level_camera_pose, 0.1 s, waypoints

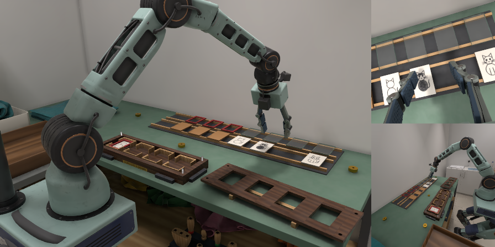R 289 424 1060, 25 91 33, 79 1 -61, 70. Base. Camera 512, -1 35 94, 100 3 0
R572606515525591533579501439070 B500500500

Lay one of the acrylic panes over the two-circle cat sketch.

R598606511523592531579501439070
